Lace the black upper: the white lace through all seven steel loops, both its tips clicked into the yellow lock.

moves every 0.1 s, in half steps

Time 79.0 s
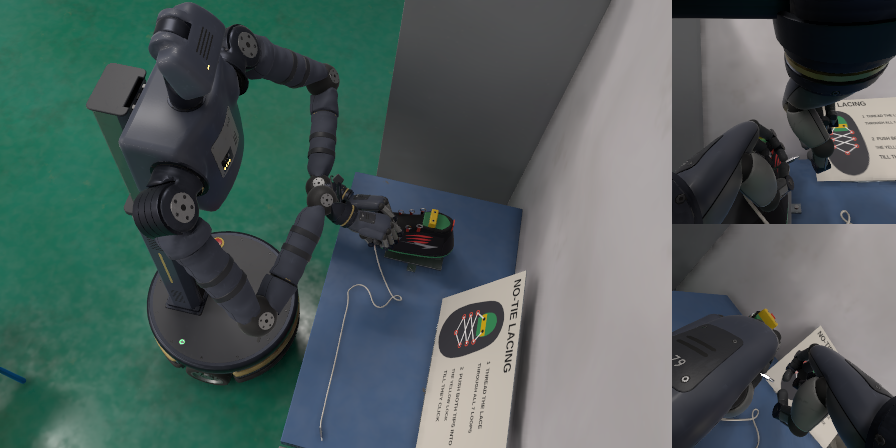C561 R547872441535589472592462495004t517533606i518561608m506544574r490541565l478539559e469857388 L549875452556552436425565486000t517463606i520448608m506455563r490457556l478458551e505851558

R486496458528502494500 L499486497494502501500
R486502455530502493500 L498484496493502503500
R486502455533502493500e444494443 L499482494492502502500e507494500
R484502454533504493500e441490444 L499484494492502502500
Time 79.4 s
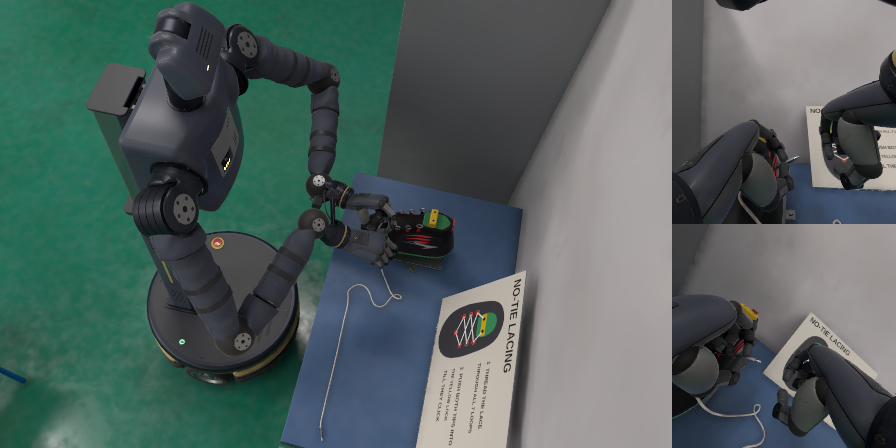C561 R543872433540591493590459485004t517533606i518561608m506544574r490540566l479539559e457858376 L549872451555549432424563484000t517463606i520448608m506455563r490457556l478458551e505850558

R485502457533504493500e438490449 L500482496492502502500
R486502463530502493500e442490456 L500476500490502501500
R487502468528502494500e450490463 L501470503490502501500
R492502479519502496500 L504458509490500501500
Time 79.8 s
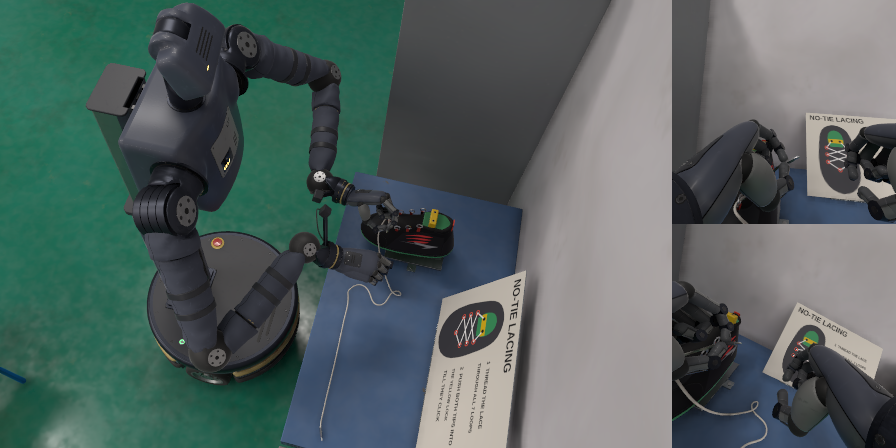C561 R540873425545589512588460474004t517533606i518561608m506544574r490540566l478539559e445855367 L549866451553545428423561481000t517463606i520448608m506455563r490457556l478458551e506849559

R496502488 L506446516490498501500
R499500494503500499500 L507438519489498498500
L507436519489498498500e509476520
R502502501 L508434521491498499500e512472522
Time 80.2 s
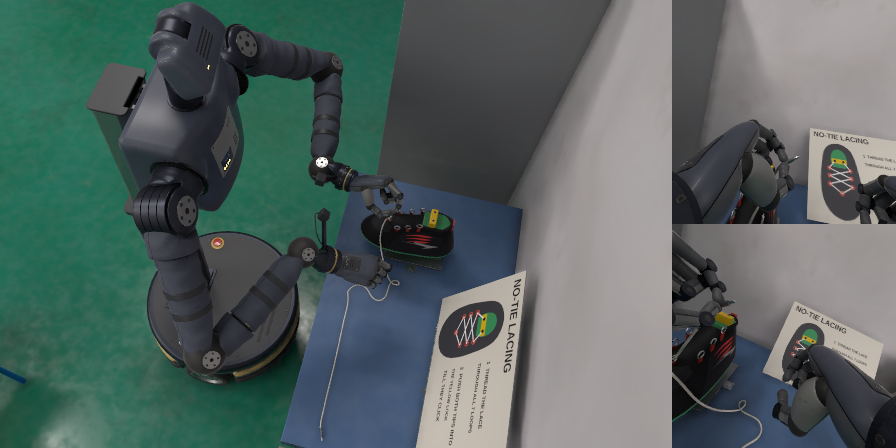C561 R540873425545588515587460473004t517533606i518561608m506544574r490540566l479539559e442854365 L551852455554539425423559475000t517463606i520448608m506455563r490457556l478458551e507845564

R502504501498500496500 L510432525494498498500e510470525
R503506499495500492500 L515430533500498496500e508464531
R504510500495498490500 L517428540506498494500e510454537
R507514500494498487500 L520428543510498495500e508446543
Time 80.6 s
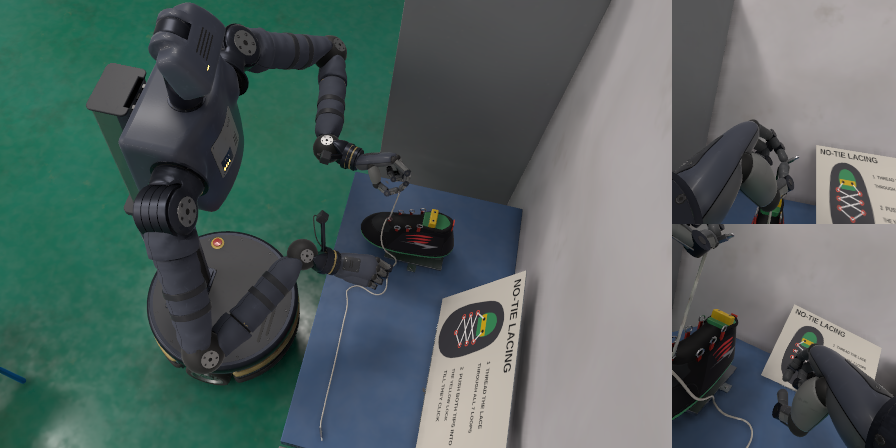C561 R541874424550586512585454475004t517533606i518561608m506544574r490540566l479539559e441855366 L554837463557538427426562475000t517463606i520448608m506455563r490457556l478458551e509837570

R506516499495498485500 L521428544513498494500e505442544
R506514499495496485500 L522428547514498492500e500440545
R508516498494496484500 L522426547514498492500e496440547
R508514498494498484500 L522426547513500494500e492438542
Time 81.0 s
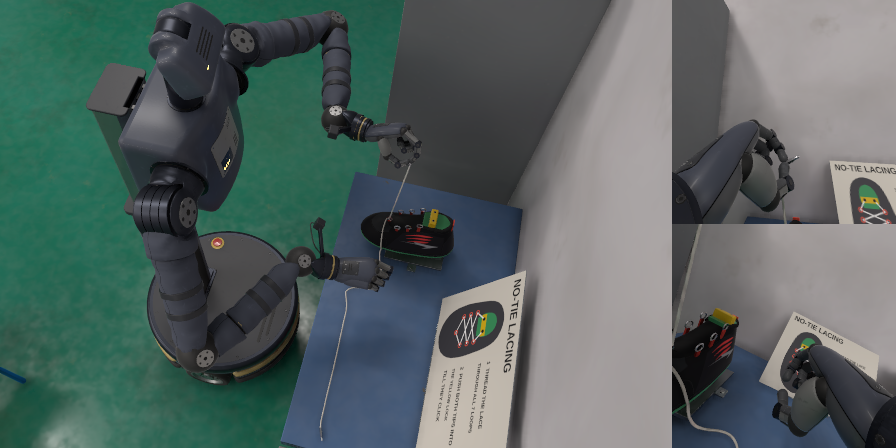C561 R543877424558580510580444479004t517533606i518561608m506544574r490540566l479539559e437857367 L559823471559542431429567480000t517463606i520448608m506455563r490457556l478458551e510824580

R507514500494498484500 L522426547513498494500e489440540
R507514500494498484500 L520428546514498492500t502495498e485440538
R506516499495498485500 L520428546514498492500
R508516498495498485500 L522428547513498494500
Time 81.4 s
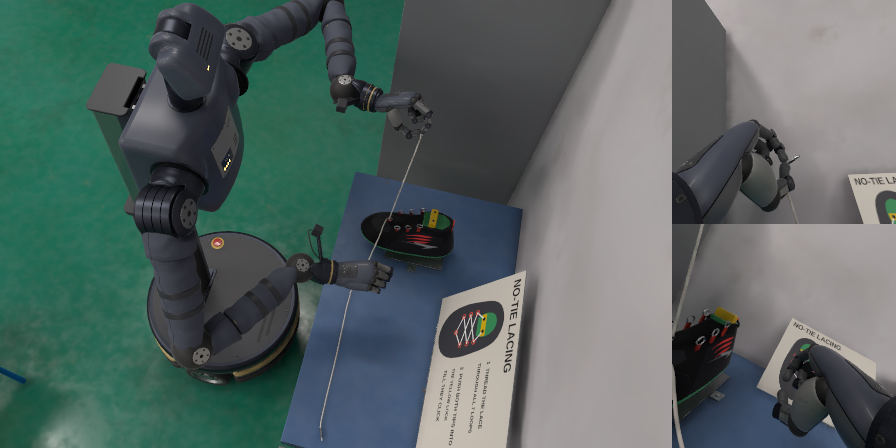C561 R545880424568573507573434483004t517533606i518561608m506544574r490540566l479539559e434860370 L565805483563546437433573487000t518464606i520449608m506455563r490457556l478458551e507811589

R508516498494496484500 L522426547513498494500
R507514500494496484500 L522426547514498492500
R507514500492498486500 L522428547514498492500
R508514498492498486500 L522428547513498494500e472456525
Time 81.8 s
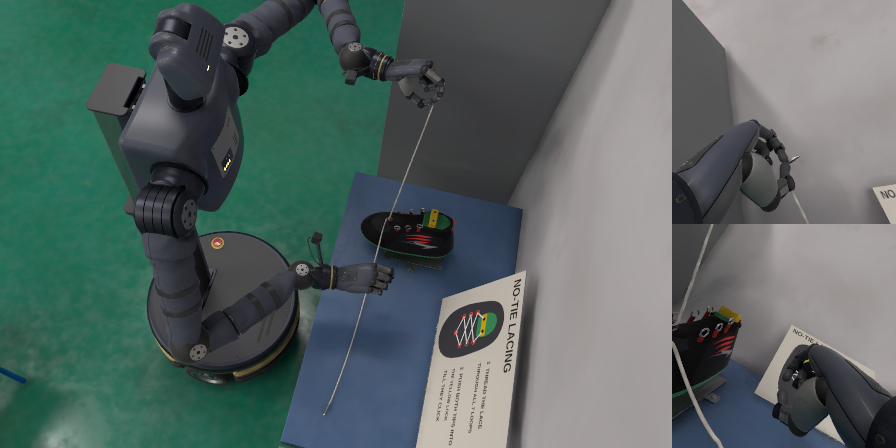C561 R548883423576565505565425489004t517533606i518561608m506544574r490540566l479539559e432863374 L570790493566549443437578494000t518464606i520449608m506455563r490457556l478458551e501802595

R507516497495498485500 L522428547513500494500
R506516499495498485500 L521430544512500493500
R507514500494498487500 L519436541512498493500
R506512499495498490500 L514452530509498496500
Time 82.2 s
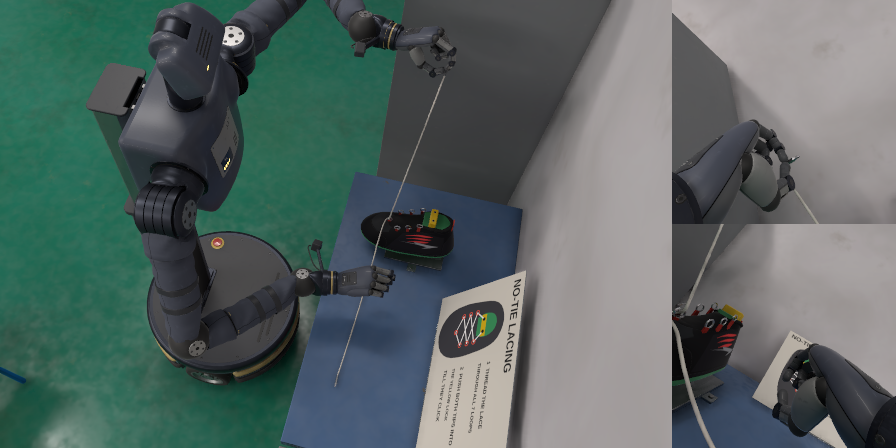C561 R549886423582557504557418493004t517533606i518561608m506544574r490540566l479539559e431866377 L575775503569551448441581501000t518464606i520449608m506455563r490457556l478458551e496795599

R503508499497498493500 L509470520507500497500
L504486509
hold
hold
hold
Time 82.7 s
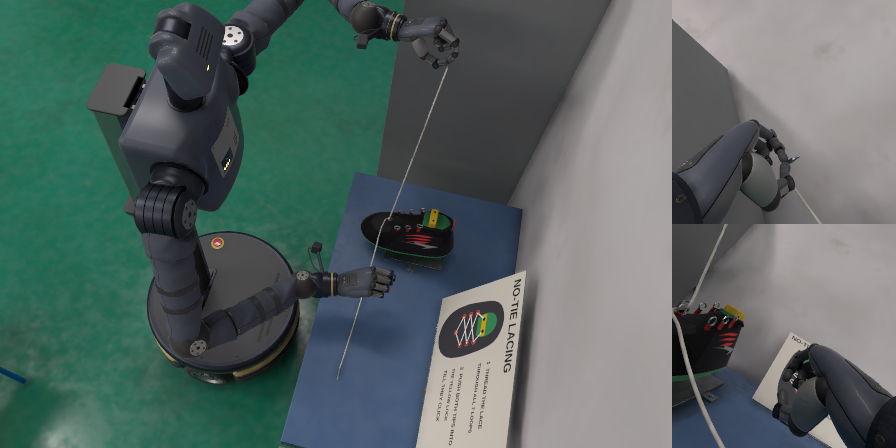C561 R550887423583556504556417495004t517533606i518561608m506544574r490540566l479539559e431866377 L575773505569551449442581503000t518464606i520449608m506455563r490457556l478458551e495793599

R500500500
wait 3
L501514498502500501500
L499534497502500504500
L497560498503500507500
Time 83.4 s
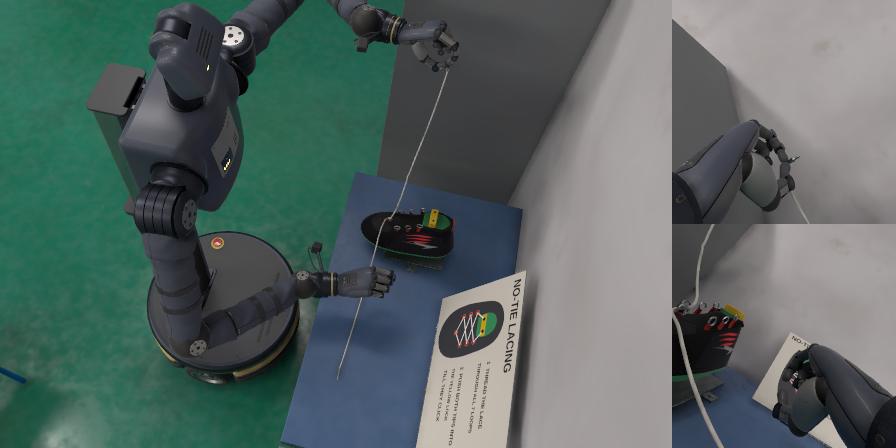C561 R550887423583556504556417494004t517533606i518561608m506544574r490540566l479539559e431866378 L576776504568553450441580503000t518464606i520449608m506455563r490457556l478458551e495794600

L495582497505500508500
L493596496508500510500
L489600495510500511500e491510506
L480598494512498515500
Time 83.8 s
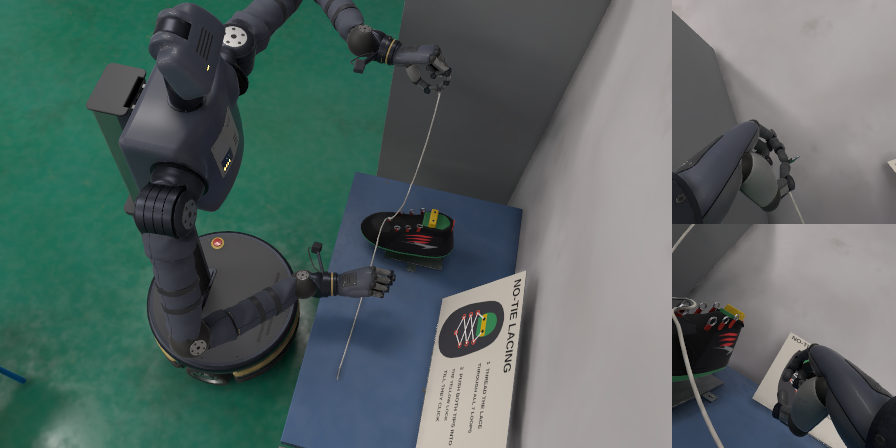C561 R550887423583556504556417494004t517533606i518561608m506544574r490540566l479539559e431866377 L574794504565559452436577507000t518464606i520449608m506455563r490457556l478458551e493798601

L471596493514498516500
L467596493515496517500
L467596493515496517500
L467596493517496518500
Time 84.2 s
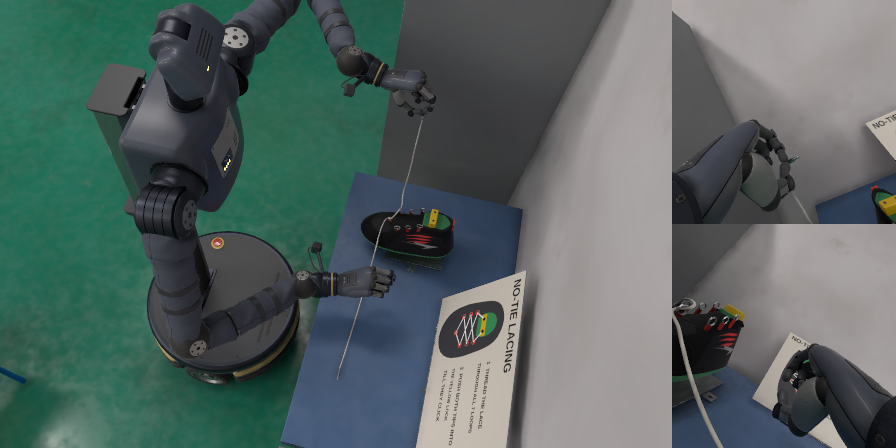C561 R550887423583556504556417494004t517533606i518561608m506544574r490540566l479539559e431866377 L567818503558572461426566513000t518464606i520449608m506455563r490457556l478458551e493801601

L467596493517494518500
L465594492517494518500
L465594492517496518500
L471594489517494518500e529526476
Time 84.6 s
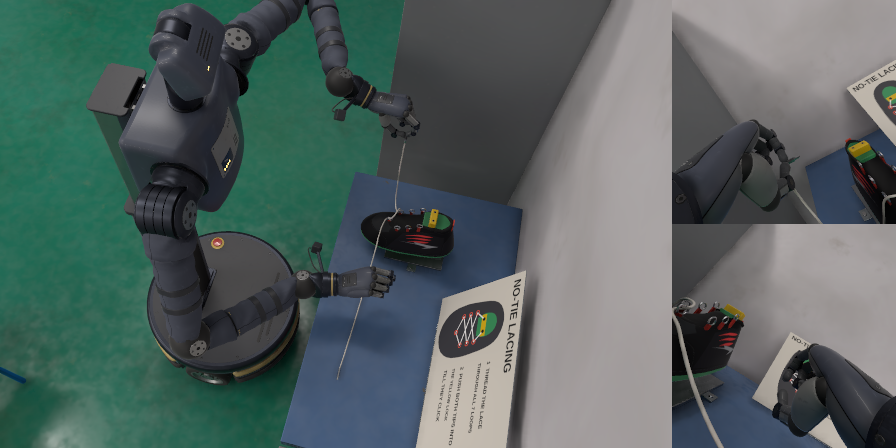C561 R550887423583556504556417494004t517533606i518561608m506544574r490540566l479539559e431866377 L559840502549583474418554518000t518464606i520449608m506455563r490457556l478458551e496806598

L479594484517494518500e538530467
L497590472515492521500t501494497i500504498e553534451
L512584458514488523500e565540435
L517572447513488525500e568540420
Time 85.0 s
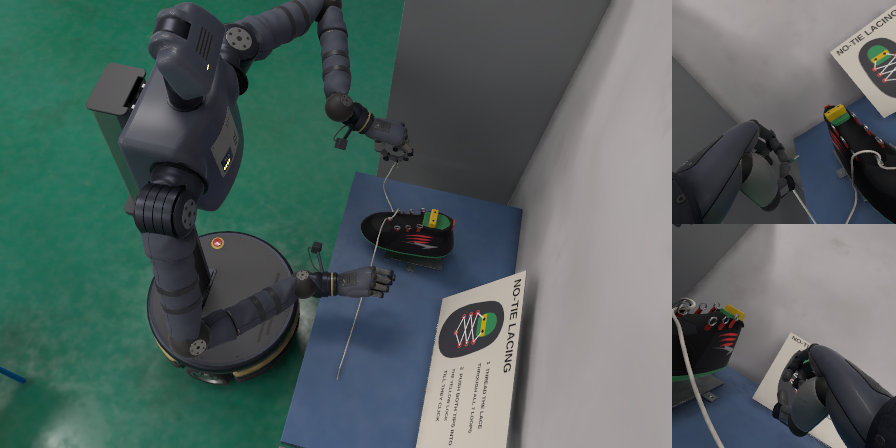C561 R550887423583556504556417495004t517533606i518561608m506544574r490540566l479539559e431866378 L557860496537592486410539518000t518464606i519449608m506455563r490457556l478458551e507814587

L512562441513488525500e564532418
L495544437510488521500
L480530438510490518500
L479522439508492514500
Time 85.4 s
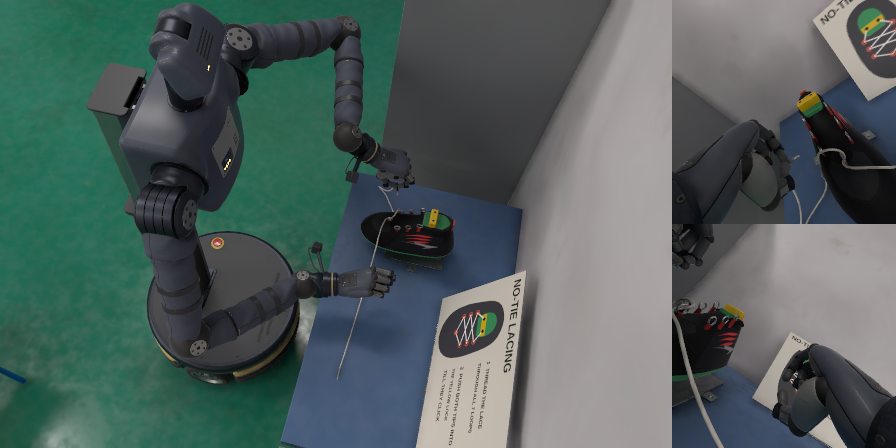C561 R550887423583556504556417494004t517533606i518561608m506544574r490540566l479539559e431866378 L556871483522598497403522512000t518463606i519448608m506455563r490457556l478458551e519821569

L487518442505494508500
L498518447502496504500
L507518455e517510451
L513518465
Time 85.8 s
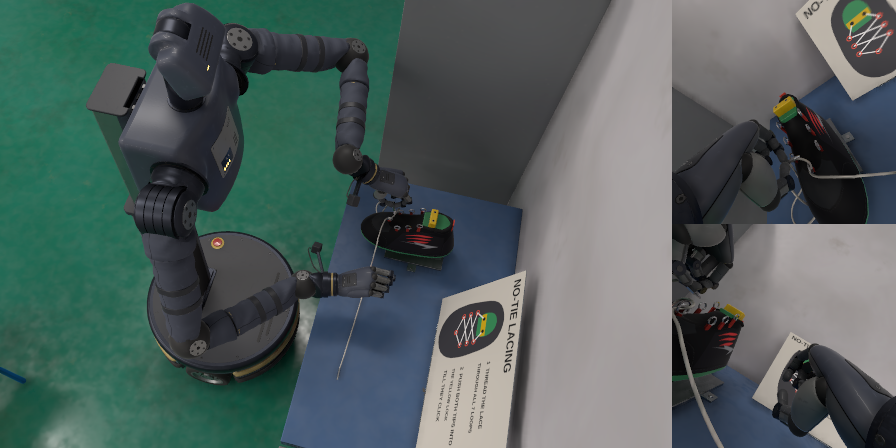C561 R550887423583556504556417494004t517533606i518561608m506544574r490540566l479539559e431866378 L555875472518598500402518510000t518463606i519448608m506455563r490457556l478458551e523825556

L513520475
L508518484
L505510489
L503504492
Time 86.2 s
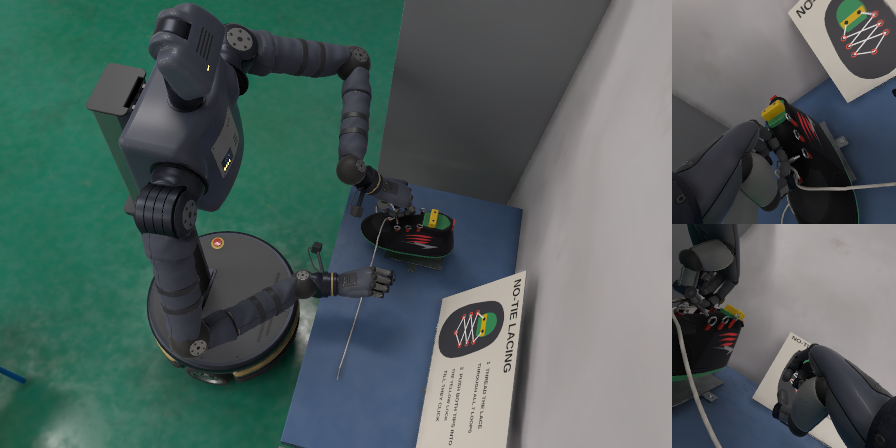C561 R550887423583556504556417494004t517533606i518561608m506544574r490540566l479539559e431866378 L557879468518598500402518510000t518463606i519448608m506455563r490457556l478458551e524827551

hold
Lt500494497i501506496
L500500500
hold
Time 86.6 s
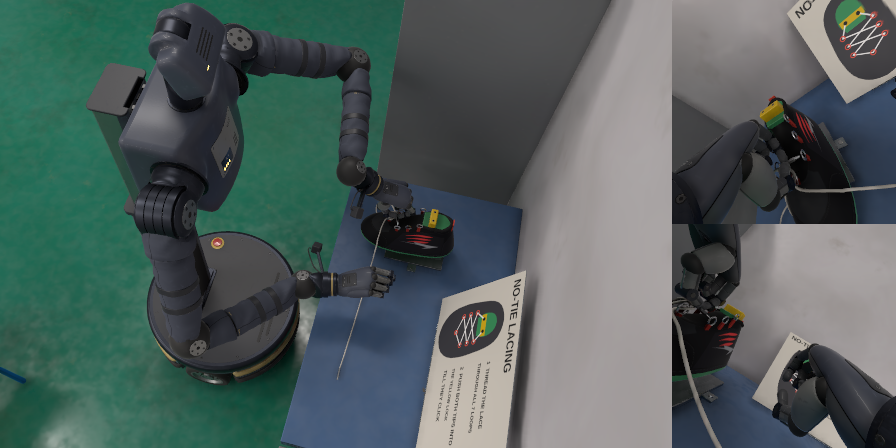C561 R550887423583556504556417494004t517533606i518561608m506544574r490540566l479539559e431866378 L557879467518598500402518510000t518463606i519449608m506455563r490457556l478458551e524827551

hold
R504496509505498503500 L498500499
R508492521509496508500 L499500497
R514486537513496513500 L499500497502502501500
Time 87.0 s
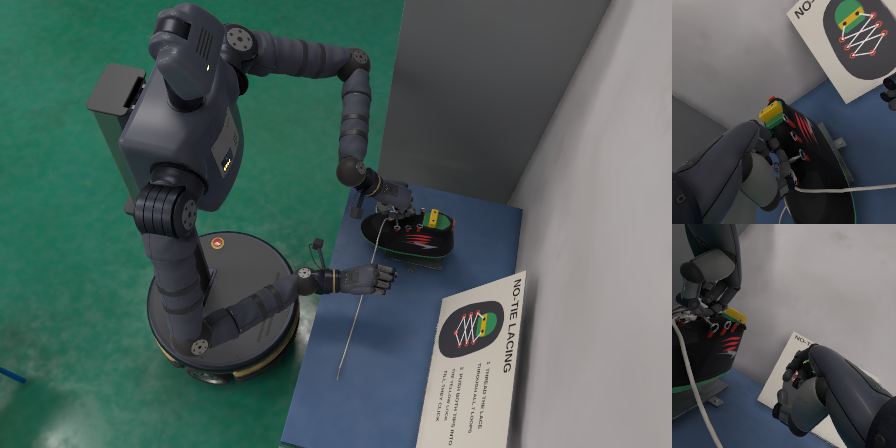C561 R551886426581559508559420492004t517533606i518561608m506544574r490540566l479539559e432866378 L557879467518598500402518510000t518463606i519449608m506455563r490457556l478458551e524827550

R518482550517494518500 L500500496
R521478556520490520500 L500500496503500499500
R519480555522490521500e549490501 L499500494
R518480554519492519500e551490502 L500502493
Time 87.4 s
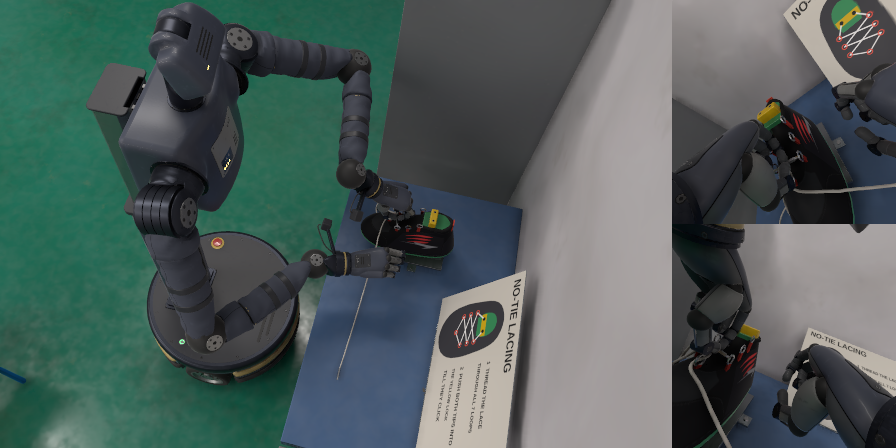C561 R555882439571567523571431484004t517533606i518561608m506544574r490540566l479539559e440866380 L556879466518598501402518511000t518463606i519449608m506455563r490457556l478458551e524827549

R513484551515494514500e544494509 L501502491
R508488548509496508500 L499502490502500501500
R504490543 L499502487
R501494532501500503500 L499502490
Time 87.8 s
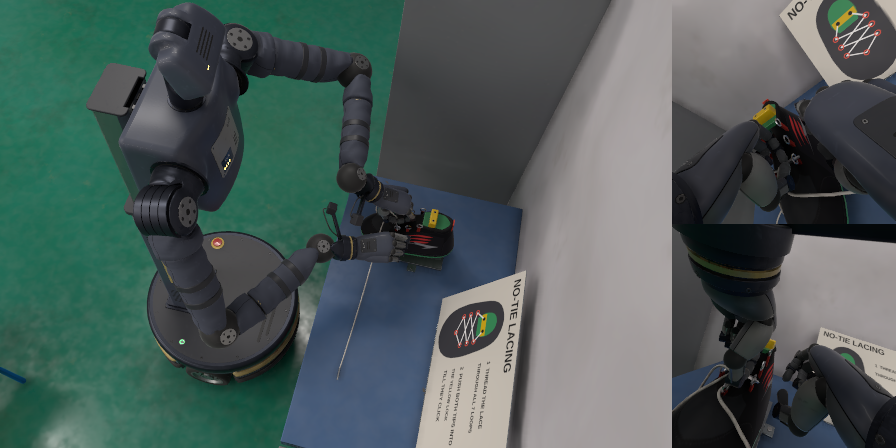C561 R557880449566570528575436482004t517533606i518561608m506544574r490540566l479539559e447866384 L556880463517598502402517511000t518463606i519449608m506455563r490457556l478458551e525828546

R500496522 L500502493
R500498512 L500500496
hold
hold
hold
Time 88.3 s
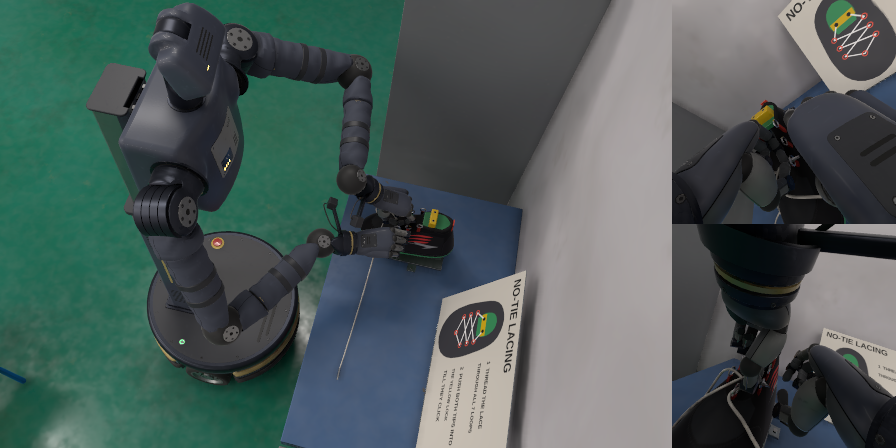C561 R557879451566570528575437482004t517533606i518561608m506544574r490540566l479539559e448867386 L556880463517598502402517511000t518463606i519449608m506455563r490457556l478458551e525828545

R494500506 L498500499
R491500513
R493500519 L499500497
R497502519
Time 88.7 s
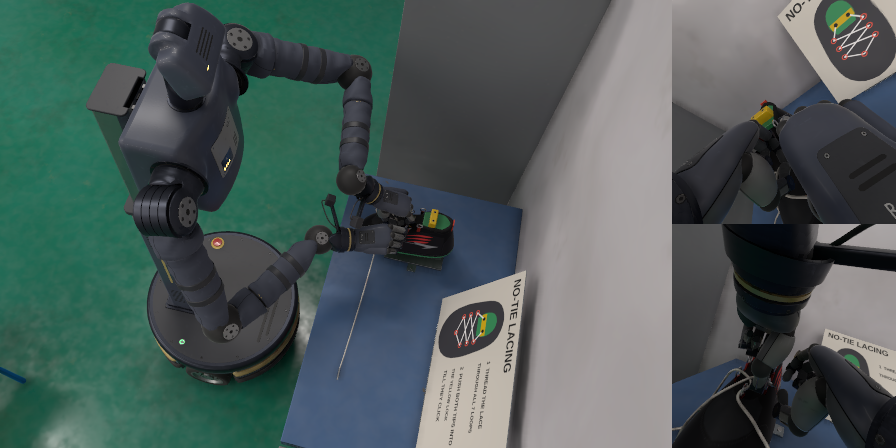C561 R555880454566570528575437482004t517533606i518561608m506544574r490540566l479539559e448868387 L556880462517598502402517511000t518463606i519449608m506455563r490457556l478458551e525828545

R502506515
R505508510
R506506506
R505504503
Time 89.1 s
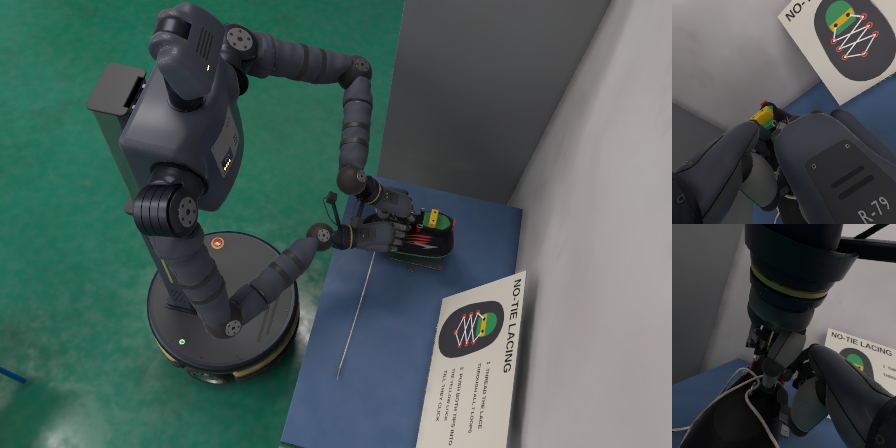C561 R557881456566570528575437482004t517533606i518561608m506544574r490540566l479539559e449869390 L556880462517598502402517511000t518463606i519449608m506455563r490457556l478458551e525828545

hold
hold
R500500500t500504500i500495500
Rt500505500i500494500
hold
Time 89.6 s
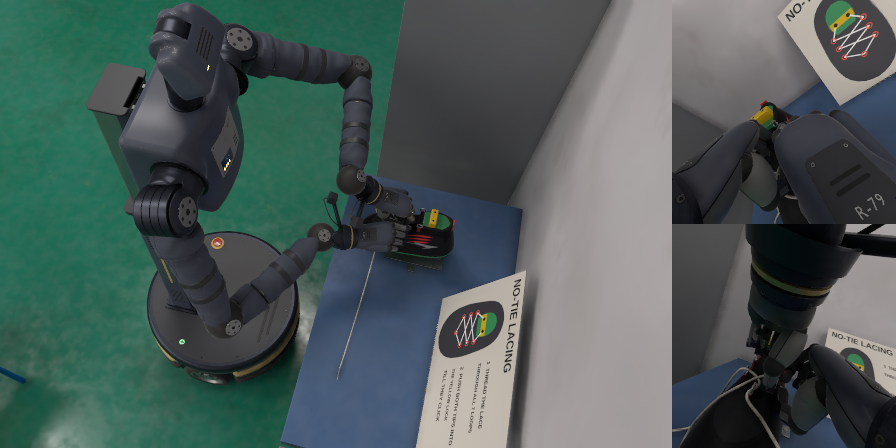C561 R557881456566570528575437482000t517536606i518557609m506544574r490540566l479539559e449869390 L556880462517598502402517511000t518463606i519449608m506455563r490457556l478458551e525828545

Ri501494499
hold
Rt500501500
Rt500499499i500499499
